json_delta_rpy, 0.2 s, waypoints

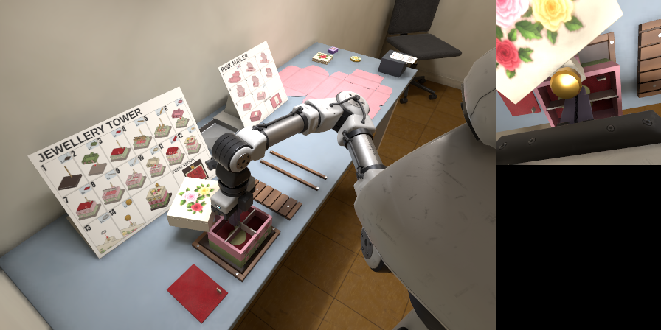R 525 194 888, -1 0 -100, 39 -92 0, 2. Base. Camera 112 413 1525, 62 -38 -69, -51 -86 1

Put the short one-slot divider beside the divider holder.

{"arm": {"position": {"x": 0.0, "y": 0.0, "z": 40.0}, "rotation": {"roll": 0.0, "pitch": 0.0, "yaw": 0.4}, "grip": 0.00}, "base": {"forward": 0.6, "left": 0.4, "turn_left": 0.0}}
